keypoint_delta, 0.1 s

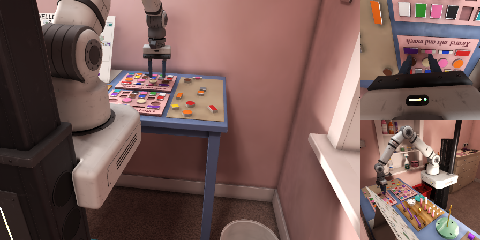R -87 389 1143, 0 100 -1, -100 0 -1, 43. Base. Camera 1229, 1 47 88, 100 -2 0

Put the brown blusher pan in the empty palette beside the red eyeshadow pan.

R548500527501500502501501497 B500500500
